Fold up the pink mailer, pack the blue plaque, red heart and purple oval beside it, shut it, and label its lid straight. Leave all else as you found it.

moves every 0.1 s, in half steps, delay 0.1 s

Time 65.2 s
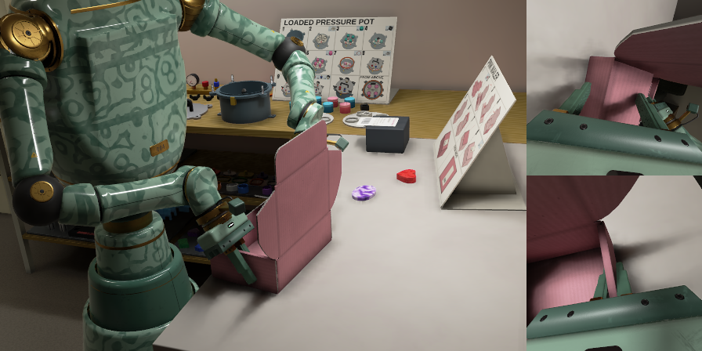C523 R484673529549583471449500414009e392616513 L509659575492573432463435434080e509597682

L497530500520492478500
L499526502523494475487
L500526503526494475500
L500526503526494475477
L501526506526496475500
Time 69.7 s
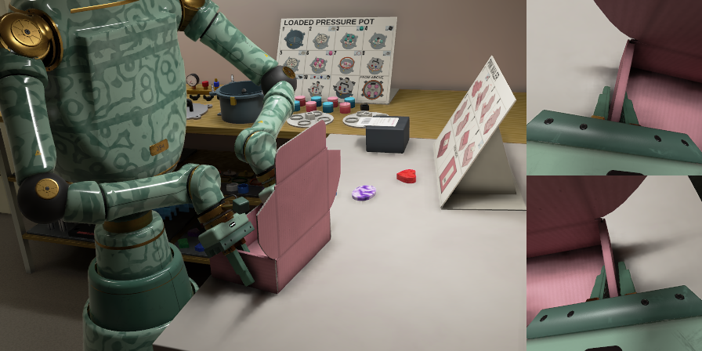C523 R483673529544584468451492413017e395615513 L510674579546586480450508414016e501610658

R495524491492502501500 L509522508503496490500
R495528491 L509526508
R493530489494504501512 L508528509502496491512
R494530488493504502500 L508528509503498490500
R496530489492502501500 L508526509503498487500
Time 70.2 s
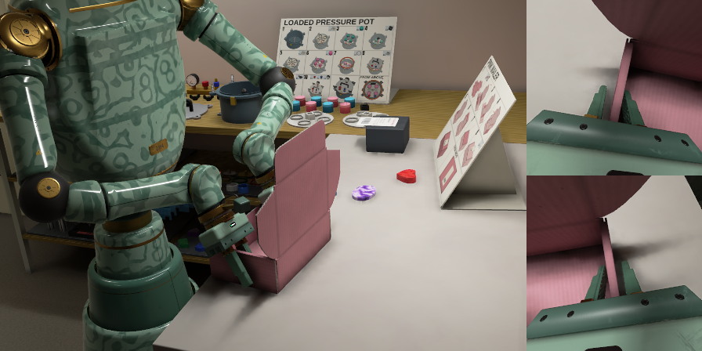C523 R482673529542584466452489413029e395615514 L511675579549586482450510414028e501610657

R498528490 L508526506
R498528490492502494500 L506526505499500489500
R499526492492500491500 L505526504494500488500
R499524494493500489514 L505524504493500489514
R503516500507502488500 L498516499487498500500e504500514
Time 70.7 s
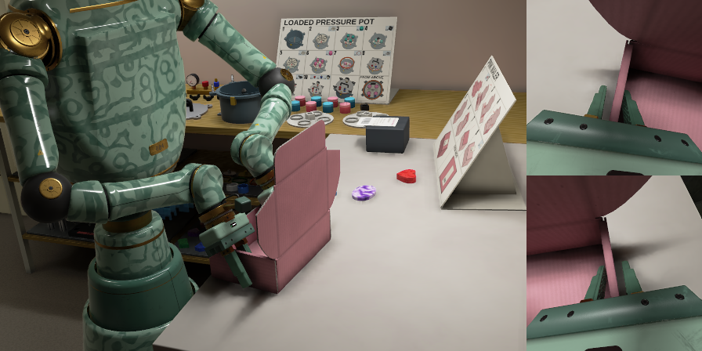C523 R482673528542583464452487413029e396616515 L511674580552584482450512414028e500611657

R505506507519502487500 L496506492480498509500
R506492505518502491500 L498494493484500510500
R504484501510500498500 L501482496492500506500
R503484500504500498500 L501484496
R500492500501500498500
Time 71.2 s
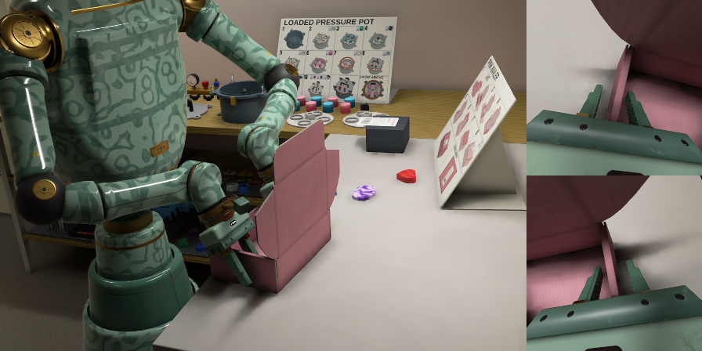C523 R483672530543587475451499413043e394615512 L510672578543587476451500413042e503609660

L500500500500500500500
hold
L500500500
hold
hold
R497500503e503494497
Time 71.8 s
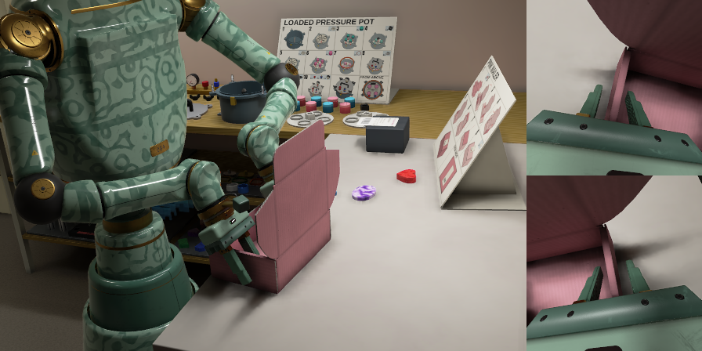C523 R483671530544586475451500413043e394614512 L510672578543587476451500413042e503608660

R496500505
hold
hold
hold
R500480500 L499476502
R500458500 L499450502
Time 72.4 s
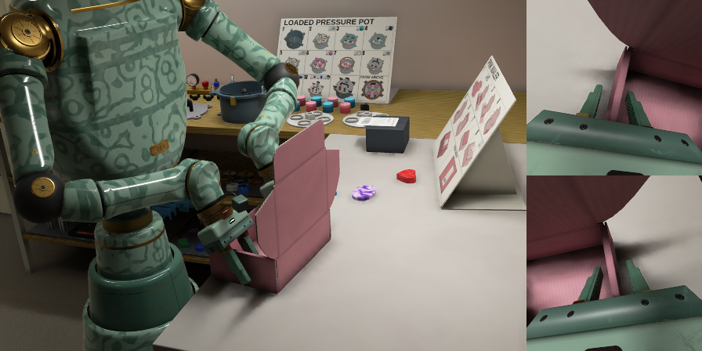C523 R483671530544586475451500413043e394614511 L510672578543587476451500413042e503608660

R497436500503500505500 L504424511e523474513
R488424498506502512500 L511414524e528466526
R467432484510502519500 L527436553500498500500e526464554
R446450469514502524500 L541470582500496503500
R429472460515502525500 L554490593503494505500
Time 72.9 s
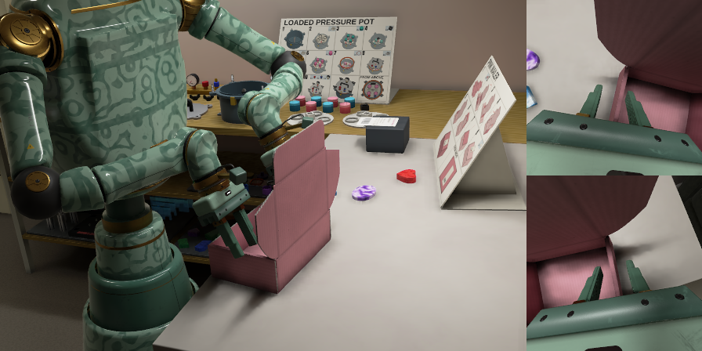C523 R479655528537591479450500413043e395609506 L513654584543587476451500413042e508601667

R420488456515502525500 L562498589504492508500
R417496450514504524500 L574502581502490507500
R421496451512504523500 L580502576502490507540
R439498464510502516500 L583502572505490507540
R461498476 L583502570505490507540e501462540
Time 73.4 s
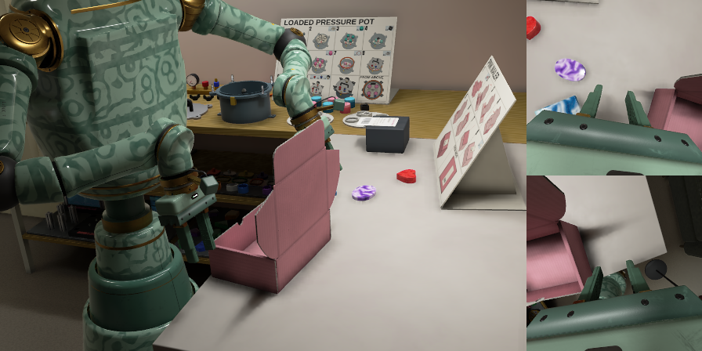C523 R459651516515598491448500415043e382599496 L531653607539590481458499409042e509591689

R479500488 L584502568502492507511
L585500569502492507500
R498500499499500502500 L584500571502490507500
L583500570502490507500
L583502570502490507500
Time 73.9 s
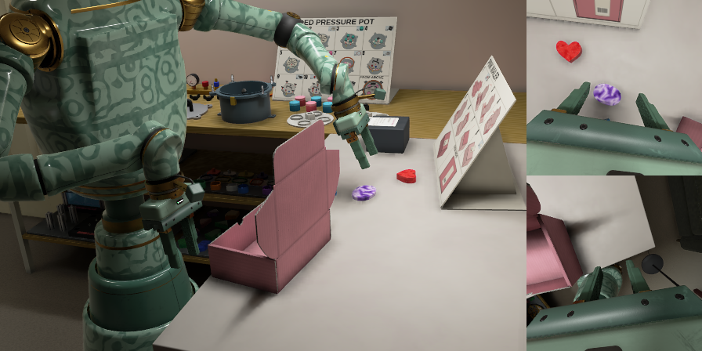C523 R454650513512599492448500415043e377596495 L555654627534593487466499406083e509583698

L581502568503492505500
L579508567503492505500
L573518562502494504500
L550528540
L522534520
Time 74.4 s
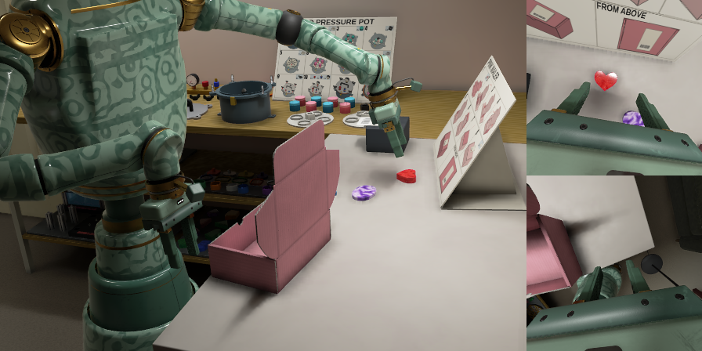C523 R454651513512599492448500415043e377596495 L577656645529595491473499404083e510582696

L503522505
hold
L498500499
L500500500
hold
L498502499
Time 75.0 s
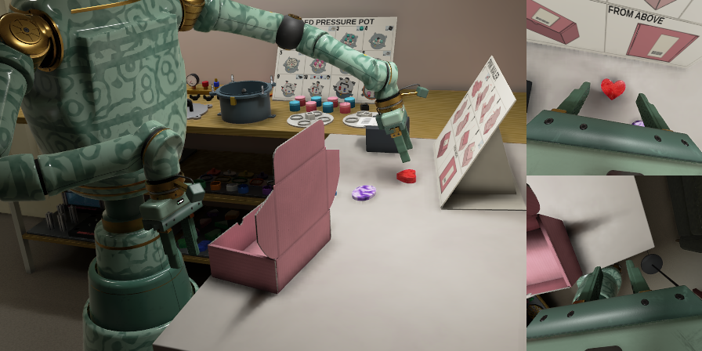C523 R454651513512599492448500415043e377596495 L580661647530595491473500404083e510584694

L498516499
L500532497
L501552496
L500564497
L498554499
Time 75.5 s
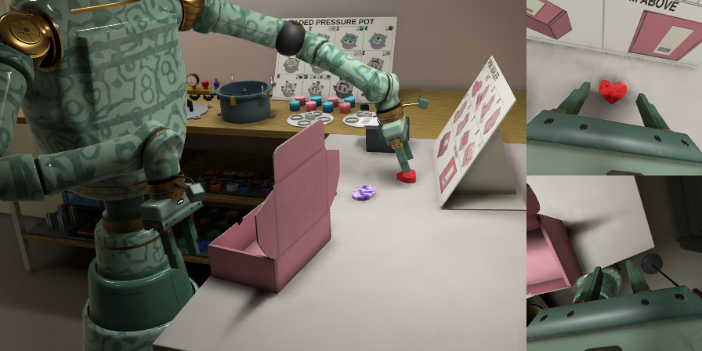C523 R454651513512599492448500415043e377596495 L580670647530595491473500404083e510588691

L500534500
L499516502
hold
hold
L500498500500498500460
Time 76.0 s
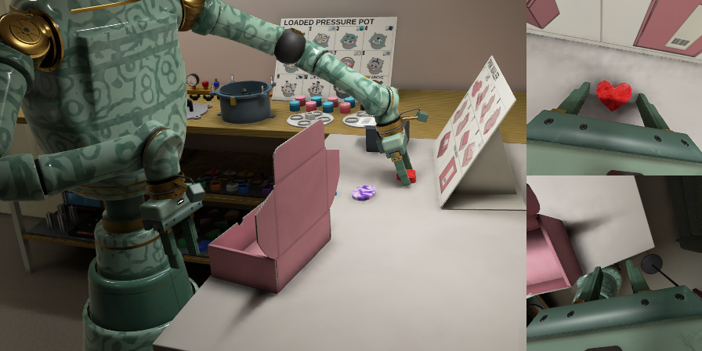C523 R454651513512599492448500415043e377596495 L580677647530595491473500404083e510592687

L500498500500498500460
L500500500500500500460
L500500500500500500490
L500500500500500500490
L499500502500500500490
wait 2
